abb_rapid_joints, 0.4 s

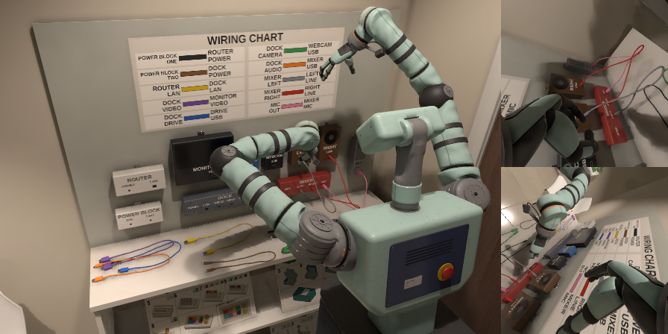R joints 141 44 -69 49 145 -117 -1, 534 -81 606, 44 -29 -85, 27 94 -19, 81, tips 13 -10 103, 18 89 104, 3 90 105. L joints 110 56 -74 114 92 -74 42, 519 33 302, 40 20 -89, -48 88 -2, 7, tips 15 -25 91, 15 -54 92, 5 -36 62. Torso joints 203. Base. Camera -504 613 921, 82 -31 -48, -35 -94 1
T_ROB_R: MoveAbsJ [141.4,43.7,-68.6,49.3,144.7,-116.5,-1.2], vmax, fine, tool0;
T_ROB_R: g_MoveTo 80.6;
T_ROB_R: Set_thumb [12.6,-10.4,103.3];
T_ROB_R: Set_index [17.8,89.0,104.3];
T_ROB_R: Set_middle [3.4,89.6,105.3];
T_ROB_L: MoveAbsJ [110.5,56.4,-74.5,113.6,92.3,-74.3,41.6], vmax, fine, tool0;
T_ROB_L: g_MoveTo 7.4;
T_ROB_L: Set_thumb [14.7,-25.1,90.6];
T_ROB_L: Set_index [14.9,-54.1,92.0];
T_ROB_L: Set_middle [5.1,-36.1,62.3];
Set_torso [203.4];
Set_base [0.0,0.0,0.0];

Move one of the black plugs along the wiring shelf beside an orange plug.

T_ROB_R: MoveAbsJ [141.4,43.6,-68.6,49.2,144.6,-116.5,-1.3], vmax, fine, tool0;
T_ROB_R: Set_thumb [12.6,-10.3,103.3];
T_ROB_L: MoveAbsJ [110.9,65.9,-77.8,120.3,94.3,-80.6,57.6], vmax, fine, tool0;
T_ROB_L: g_MoveTo 7.6;
T_ROB_L: Set_thumb [14.7,-24.9,90.6];
T_ROB_L: Set_index [14.3,-53.6,92.2];
T_ROB_L: Set_middle [5.4,-36.3,61.7];
Set_base [0.1,0.0,0.0];
